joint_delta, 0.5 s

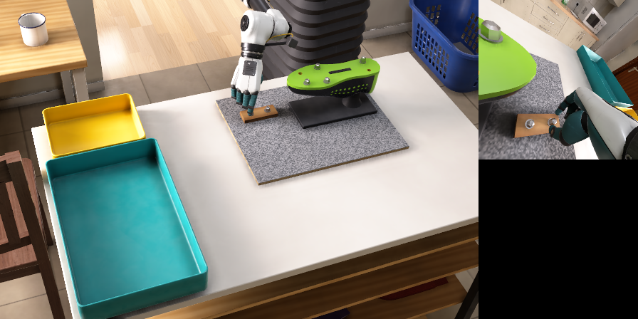R joints 18 34 74 13 -61 32, 502 -541 900, 0 0 -100, 80 -60 0, 12, tips 15 28 124, 15 66 125, 6 43 74, -10 40 66, -21 39 60. Torso joints 442. Base. Camera 1707 -1241 2097, -62 34 -71, 45 89 4

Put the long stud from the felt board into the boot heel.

R500494483499518492492t500505500i500496500m500500500r500500500l500500500
